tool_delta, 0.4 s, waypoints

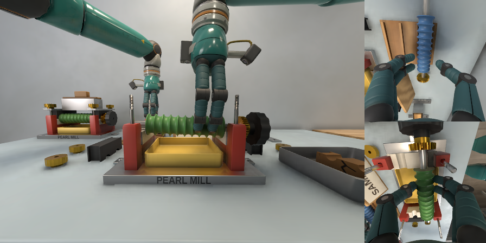R 37 23 216, -5 100 -1, -2 -1 -100, 31, tips 0 -25 144, 12 23 146, -12 23 146. L -111 29 465, 0 100 1, 0 -1 100, 42, tips 0 30 145, 12 -29 147, -12 -29 147. Base. Head 1 6. Camera 106, 0 10 99, 100 0 0

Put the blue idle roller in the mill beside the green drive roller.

R499500506500504500485t500538480i500466482m500467484 L500500500500500500501t500499500i500500500m500500500 B500500500 E499500
